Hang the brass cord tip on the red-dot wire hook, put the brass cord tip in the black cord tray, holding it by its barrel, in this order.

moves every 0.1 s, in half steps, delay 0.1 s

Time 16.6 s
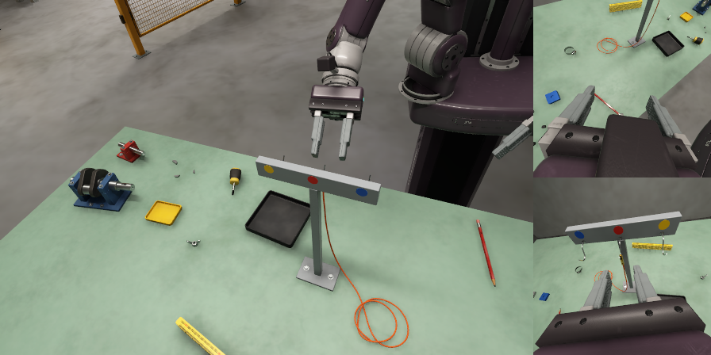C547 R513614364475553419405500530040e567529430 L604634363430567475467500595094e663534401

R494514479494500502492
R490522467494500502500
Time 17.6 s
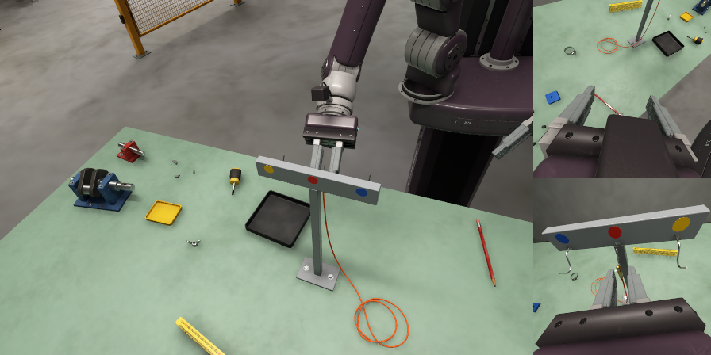C547 R509622353474549417404500530022e556535421 L604635363430567475467500595094e663534401

R503498500
R503498500500500500500
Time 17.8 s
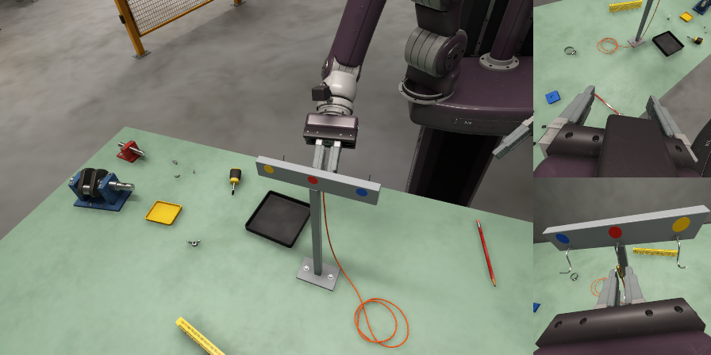C547 R509622353474548416404500530014e556535421 L604634363430567475467500595094e663534401

hold
R501498502500500500486
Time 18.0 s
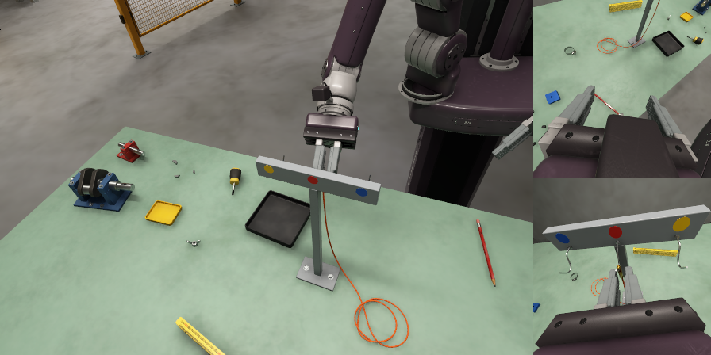C547 R509622353474549416404500530014e556535421 L604634363430567475467500595094e663534401

hold
hold
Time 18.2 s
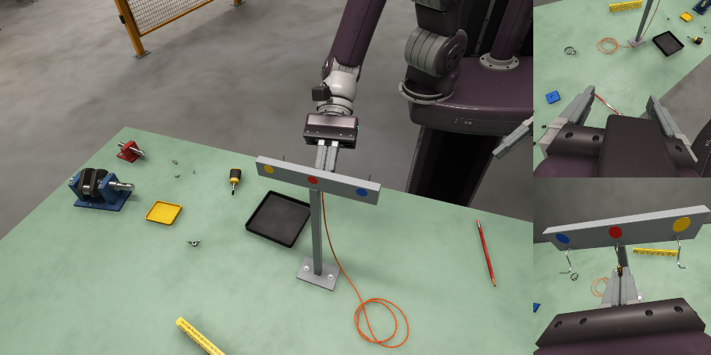C547 R509622353474548416404500529005e556535421 L604634363430567475467500595094e663534401

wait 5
R504496502503500498500
R505496504509500496500
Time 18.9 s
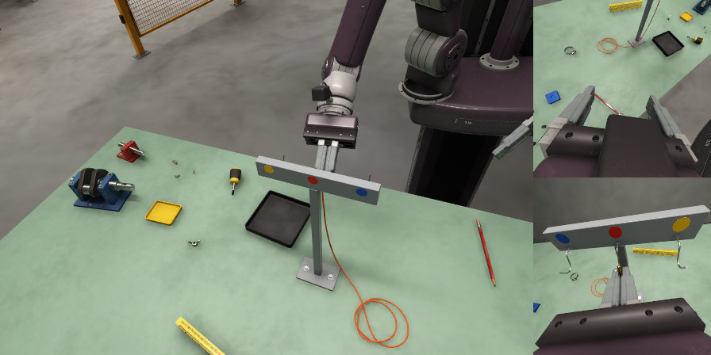C547 R509622353474549417404500530005e556535421 L604635363430567475467500595094e663534401

R508496507518500491500
R507496510526500488500
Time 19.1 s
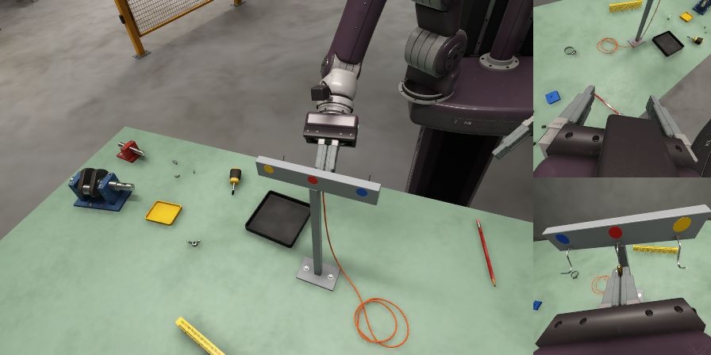C547 R510622353476553419404501529005e557534422 L604635363430567475467500595094e663534401

R504496509526500491500
R503496508521500491500
